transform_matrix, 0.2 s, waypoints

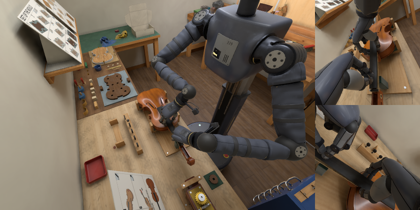R 433 24 918, 3 -12 -99, 100 -3 3, 29, tips 15 23 124, 24 67 125, 6 68 125, -10 43 56, -22 42 51. L 434 150 932, 0 -21 -98, -30 93 -20, 0, tips 15 -41 124, 24 -50 125, 7 -50 125, -10 -41 61, -21 -40 55. Base. Camera 679 466 1610, -27 -63 -73, -89 44 -6
right matrix: 0.034 0.999 0.027 0.433 0.993 -0.031 -0.117 0.024 -0.116 0.030 -0.993 0.918; gripper: 0.029; thumb: 0.015 0.023 0.124; index: 0.024 0.067 0.125; middle: 0.006 0.068 0.125; ring: -0.010 0.043 0.056; little: -0.022 0.042 0.051
left matrix: -0.953 -0.304 -0.004 0.434 -0.296 0.931 -0.211 0.150 0.068 -0.200 -0.977 0.932; gripper: 0.000; thumb: 0.015 -0.041 0.124; index: 0.024 -0.050 0.125; middle: 0.007 -0.050 0.125; ring: -0.010 -0.041 0.061; little: -0.021 -0.040 0.055
base: 0.000 0.000 0.000

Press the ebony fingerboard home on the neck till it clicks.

right matrix: 0.042 0.999 0.017 0.433 0.992 -0.040 -0.116 0.024 -0.115 0.022 -0.993 0.919; gripper: 0.015; thumb: 0.016 0.035 0.122; index: 0.023 0.061 0.124; middle: 0.006 0.062 0.123; little: -0.021 0.042 0.051
left matrix: -0.952 -0.306 -0.012 0.434 -0.297 0.932 -0.209 0.146 0.075 -0.195 -0.978 0.912; thumb: 0.015 -0.045 0.123; index: 0.023 -0.048 0.125; middle: 0.006 -0.047 0.124
base: -0.001 0.000 -0.001
